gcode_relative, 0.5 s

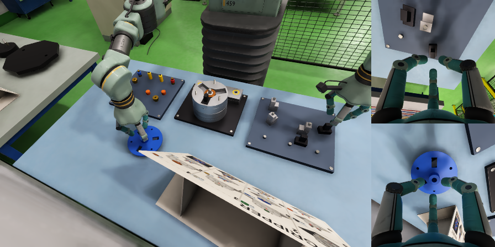R 678 -175 62, 0 0 -100, -49 87 0, 39, tips 0 -28 147, 24 14 147, -24 14 147. L 423 396 83, 0 0 -100, -71 -71 0, 27, tips 0 21 146, 19 -11 147, -19 -11 146. Base. Camera 937 171 590, -52 -32 -79, -41 91 -10

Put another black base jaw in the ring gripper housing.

T1 G91 G1 X0.0 Y0.0 Z0.0 A0.0 B0.0 C0.0 S39.9
T2 G91 G1 X0.9 Y-0.7 Z-33.3 A-0.1 B0.1 C-0.8 S27.0
